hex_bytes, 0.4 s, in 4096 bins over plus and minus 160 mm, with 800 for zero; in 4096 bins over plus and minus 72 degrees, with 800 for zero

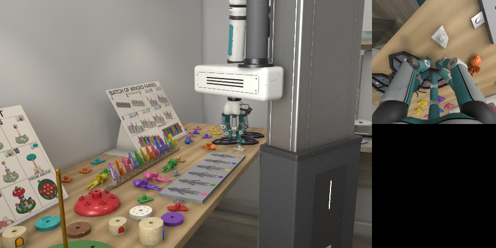R 200 355 1421, 0 100 0, -90 0 44, 21, tips 0 -19 147, 17 -6 146, 11 15 146, -10 15 146, -17 -6 146. Base. Camera 407, 0 21 98, 100 2 0

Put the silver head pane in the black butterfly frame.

D178AF8037F97FBAD7DCE8008008008008008008008008007F0811800800800800800800800
